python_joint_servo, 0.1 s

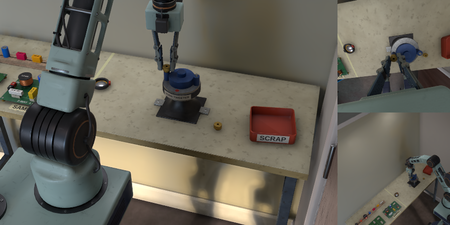R joints 5 36 3 91 -2 53 -9, 567 -33 159, 0 0 -100, 12 -99 0, 23. Torso joints 377. Base. Camera -527 -402 944, 72 24 -64, 30 -95 -2
arm.servo_j([0.094, 0.625, 0.048, 1.594, -0.038, 0.923, -0.150])
arm.gripper.move(0.023)
torso.move(0.377)
base.move(0.000, 0.000, 0.000)

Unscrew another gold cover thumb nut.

arm.servo_j([0.185, 0.632, 0.170, 1.592, -0.120, 0.932, -0.599])
arm.gripper.move(0.014)
